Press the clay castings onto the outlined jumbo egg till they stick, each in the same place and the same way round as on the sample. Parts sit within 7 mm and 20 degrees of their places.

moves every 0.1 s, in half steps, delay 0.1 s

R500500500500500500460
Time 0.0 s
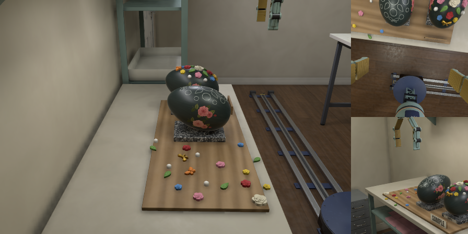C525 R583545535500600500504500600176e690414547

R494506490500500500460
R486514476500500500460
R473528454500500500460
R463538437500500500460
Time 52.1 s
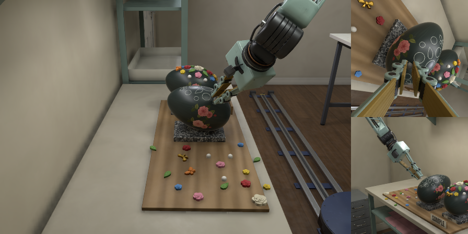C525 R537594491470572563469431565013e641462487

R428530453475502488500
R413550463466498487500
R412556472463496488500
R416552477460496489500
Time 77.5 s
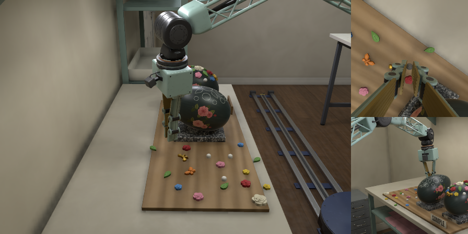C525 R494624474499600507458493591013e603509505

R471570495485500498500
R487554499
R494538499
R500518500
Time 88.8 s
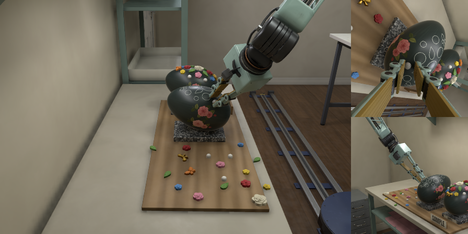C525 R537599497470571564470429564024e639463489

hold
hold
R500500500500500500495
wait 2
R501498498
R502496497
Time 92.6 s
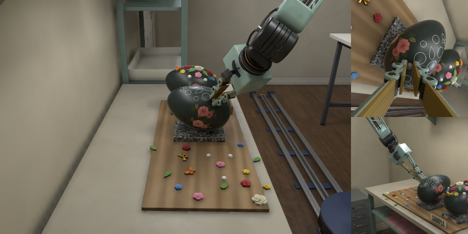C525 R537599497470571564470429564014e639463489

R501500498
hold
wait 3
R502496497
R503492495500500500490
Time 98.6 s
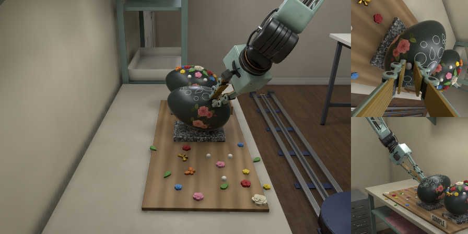C525 R537599497470571564470429564020e639463489

hold
R499506506
R497510510500500500491
hold
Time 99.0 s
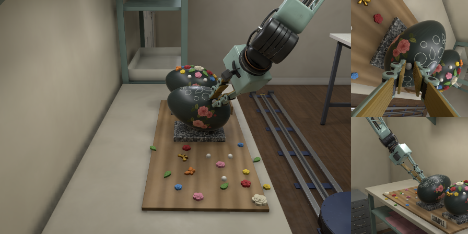C525 R537600497470571564470429564020e639463489

R498508508
hold
R499510506499500497494
hold
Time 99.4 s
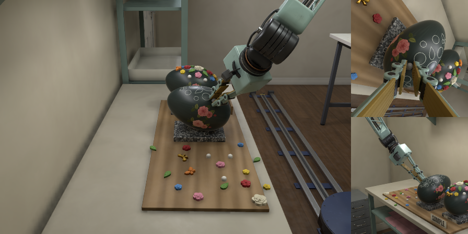C525 R537599498469570564471429564015e639463489

R499510506499500497494
hold
R498510508498502499500
R498502499500500500500
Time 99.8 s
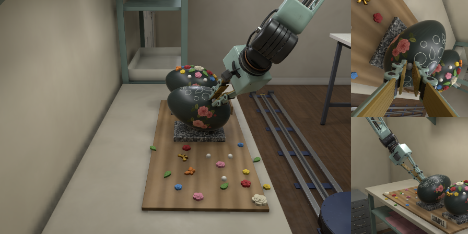C525 R537600498470570564470429563015e639463489

hold
R497498501500500500500
hold
hold
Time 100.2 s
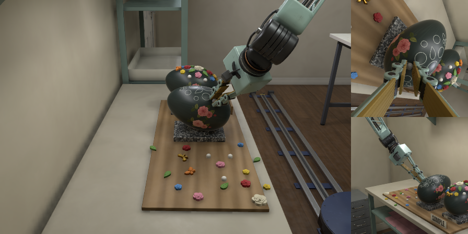C525 R537600498470570565470429563015e639463489

R499500502500500500510
R499500502500500500506
hold
hold
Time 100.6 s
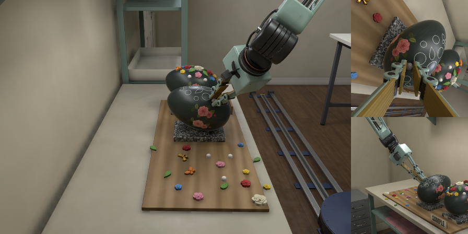C525 R537599498470570564470429563020e639463489

hold
hold
hold
hold
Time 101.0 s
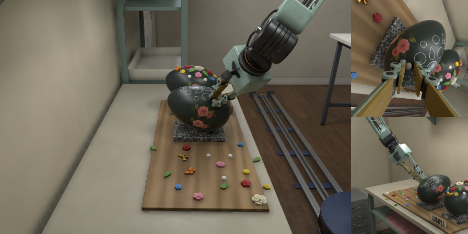C525 R537599498470570565470429563021e639463489

hold
hold
R501500498
R501500498497502501500
R501498498
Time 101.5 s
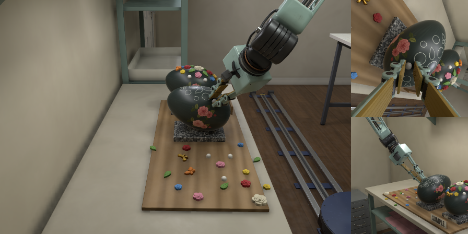C525 R537599497470571564470429564021e639463489

R501498498
hold
hold
R500500500500500500490
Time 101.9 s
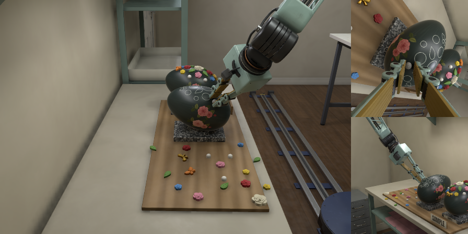C525 R537599497470571564471429564021e639463489

hold
hold
R500500500500500500495
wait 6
R499500497
hold
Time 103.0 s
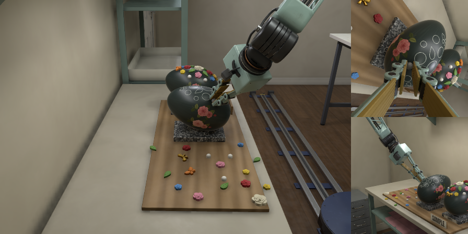C525 R537599497470571564471429565014e639463489

hold
hold
R501498498
R502496497
R503494495
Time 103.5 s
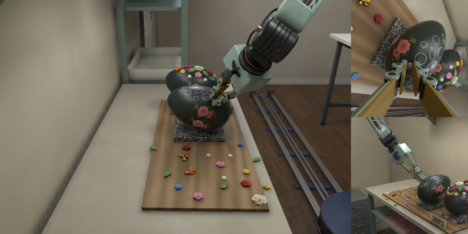C525 R537599496470571564471429564014e640463489

R503494495
R502496497
R501498498
hold
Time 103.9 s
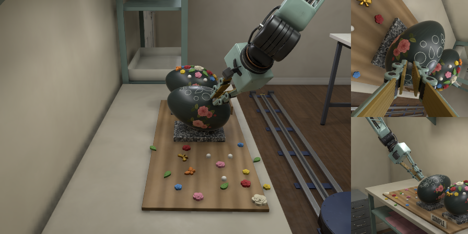C525 R538598496470571564471429565014e640462489

hold
R499504502
R499506506
R499506506
R500502504
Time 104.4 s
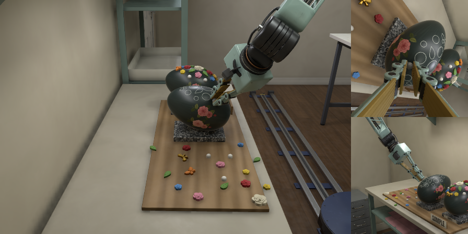C525 R538599497470571564471429564014e640462489

R499502502
R498502503
hold
R501502503
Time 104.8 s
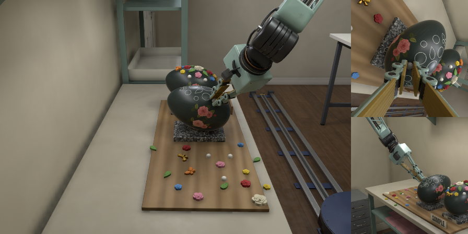C525 R537599497470571564471429564014e639463489

hold
hold
hold
hold
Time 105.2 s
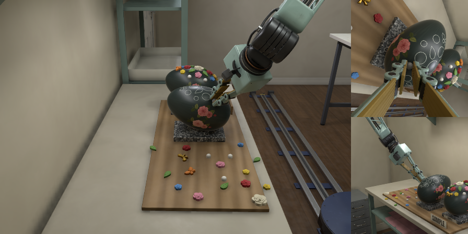C525 R537599497470571564471429565014e640463489

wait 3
R499500502500500500510
R499500502500500500506
hold
hold
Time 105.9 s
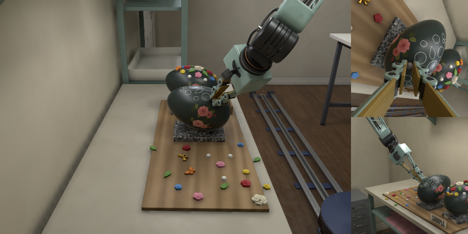C525 R537599497470571564471429564020e640463489

hold
hold
hold
hold
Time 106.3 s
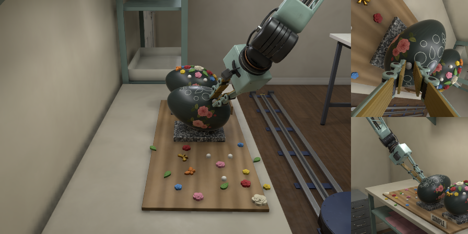C525 R537599497470571564471429564020e639463489

hold
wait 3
R501500498
R501498498
hold
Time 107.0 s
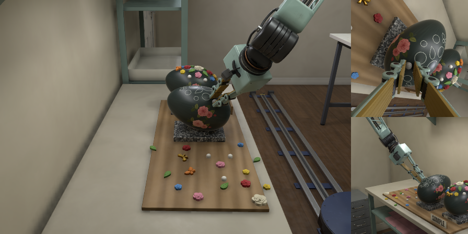C525 R537599497470571564471429564020e640462489

R500500500500500500491
hold
hold
hold
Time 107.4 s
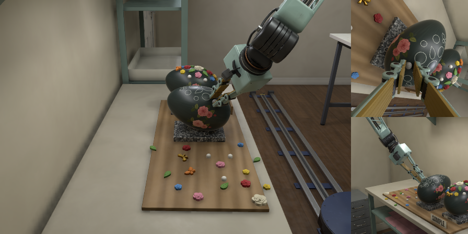C525 R537599497470571564471429564014e640462489

hold
R500500500500500500495
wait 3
R501498498
R500494496500500500490
R502492492
R504494493
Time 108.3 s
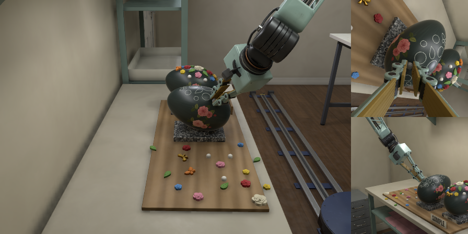C525 R538598497470571564471429564013e640462489

R502496497
hold
hold
hold
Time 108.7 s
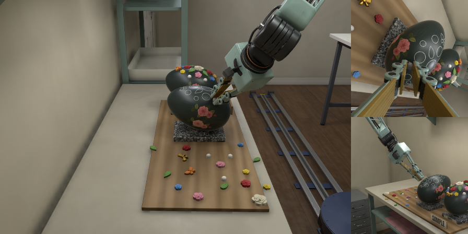C525 R538598496470571564471429564013e640462489

R499504502
R497506505
R497508505
R500506504
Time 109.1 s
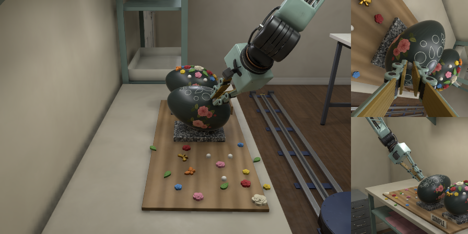C525 R537598497470571564471429564013e640462489

R500504504
R497502505
R497504505
R497506505
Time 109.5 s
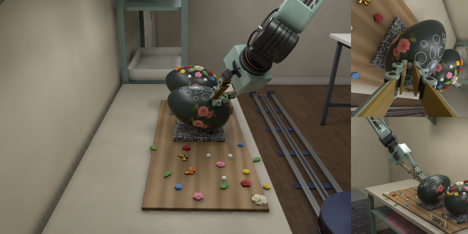C525 R537599497470571564471429564013e639463489

R495508509
R494512510
R493514512
R492516514
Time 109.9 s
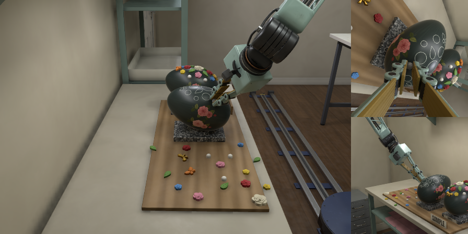C525 R537599497470571564471429564013e639463489

hold
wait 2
R495514513
hold
hold
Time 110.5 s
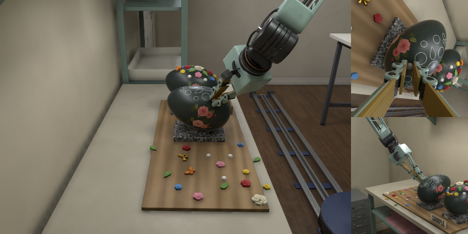C525 R537600498470571564471429564014e639463489

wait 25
R496510511
R496508507
R497504505
R500502504
hold
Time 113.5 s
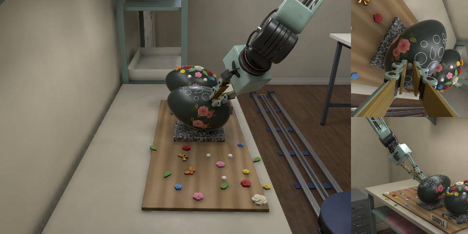C525 R537600498470571564471429565014e639463490

R500502504501500498510
R498504503501500498506
hold
hold
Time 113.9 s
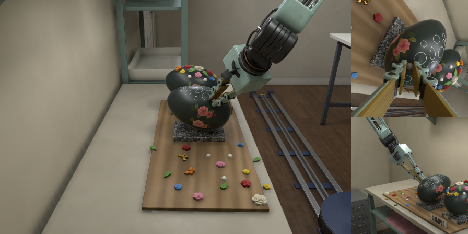C525 R537600497470571564470429564020e639463489

hold
hold
hold
hold
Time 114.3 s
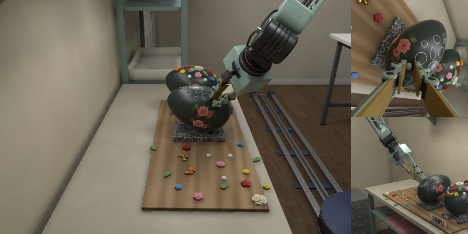C525 R537600497470571564470429564020e639463489

R498502503
R499500502
R500498500
R501496498
hold
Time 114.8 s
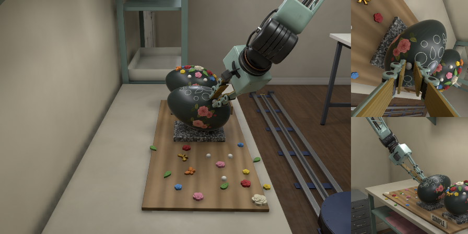C525 R537599498470571564470429564020e639463489

R501498498
hold
hold
hold
hold
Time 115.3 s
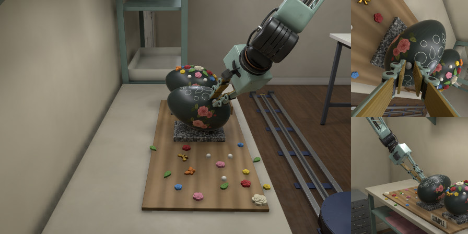C525 R537599497470571564470429564020e640463489

hold
R500500500500500500490
hold
hold
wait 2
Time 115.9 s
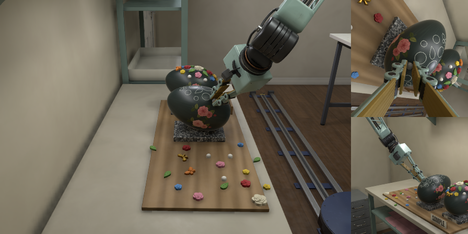C525 R537599497470571564470429564013e640463489

hold
R500500500500500500495
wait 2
R502492492
R509478480
R501474463496500500500
R480482447489500496500
R451508446481500489500
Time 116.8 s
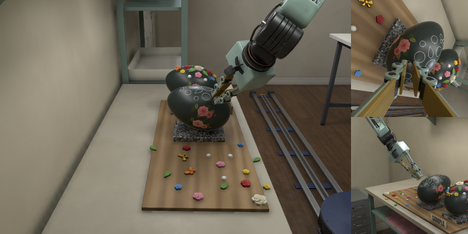C525 R538595491470572562470431566013e641462488

R425532454473500487500
R412548465467500485500
R415552471461498487500
R419552476460496489500
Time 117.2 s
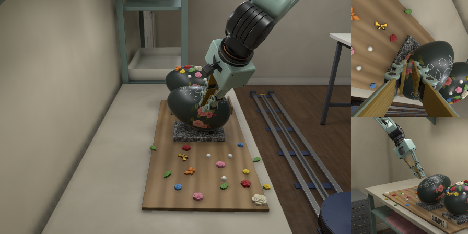C525 R522601482481586548464448578013e628474491

R422552480460498489500
R420558479459498488500
R419562480459498488500
R422566483462498490500
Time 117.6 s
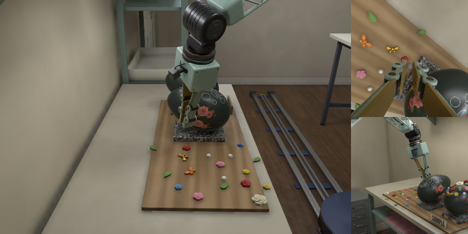C525 R504614476493598520459478589013e613491500

R427572483467500490500
R441574486472500493500
R461574491481500496500
R481562496488500500500
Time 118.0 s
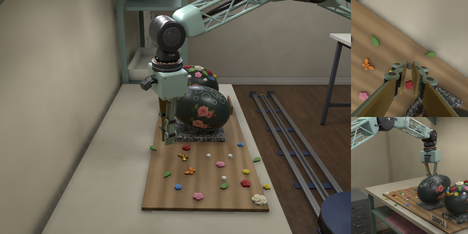C525 R492627474501600503458497591013e600515506

R491546499
R499528502
hold
R500502500500500500513
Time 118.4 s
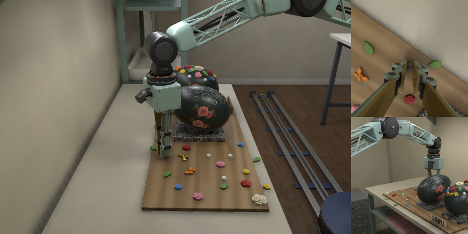C525 R491636473500600500459500591013e599517507

hold
R500502500
hold
hold
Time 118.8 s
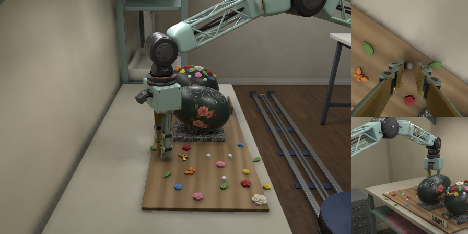C525 R491636473500600500458500591027e599518507

hold
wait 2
R500482500
R500466496500500500511
R507452476500504500500
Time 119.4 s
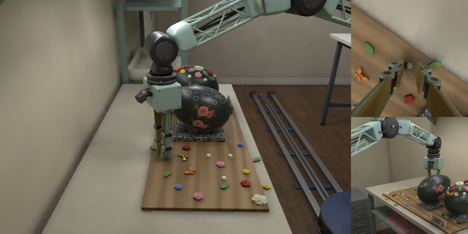C525 R491632473500600500459500591027e599516507

R513454450500508500500
R521464424500514500500
R527478409500518500500
R530490402500520500500
